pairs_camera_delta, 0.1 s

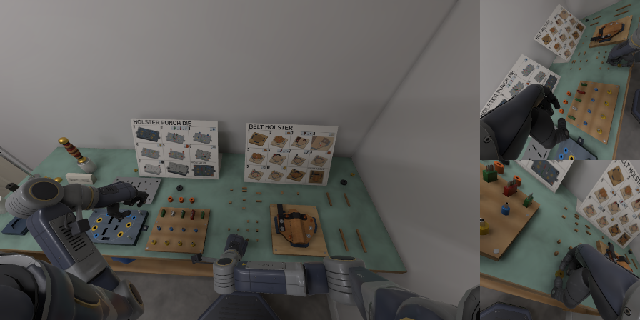R -30 362 713, 0 67 75, 21 -73 65, 6, tips 18 31 106, 18 60 109, 6 43 74, -10 40 66, -21 39 60. L -338 161 576, 0 67 75, -67 55 -50, 10, tips 17 -29 107, 18 -65 108, 6 -44 74, -10 -40 66, -22 -39 59. Base. Head 3 48. Camera 769, 0 -67 -74

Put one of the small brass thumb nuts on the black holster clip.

R: position x=+0 y=+0 z=+0 grip=-1 thumb thumb_x=+0 thumb_y=+1 thumb_z=-1 index index_x=+0 index_y=-2 index_z=-2 middle middle_x=+0 middle_y=+0 middle_z=+0 ring ring_x=+0 ring_y=+0 ring_z=+0 little little_x=+0 little_y=+0 little_z=+0 | L: position x=+0 y=+0 z=+0 grip=+1 thumb thumb_x=+0 thumb_y=+0 thumb_z=+0 index index_x=+0 index_y=+0 index_z=+0 middle middle_x=+0 middle_y=+0 middle_z=-1 ring ring_x=+0 ring_y=+0 ring_z=-1 little little_x=+0 little_y=+0 little_z=+0 | head pan=+0.1 tilt=+0.0
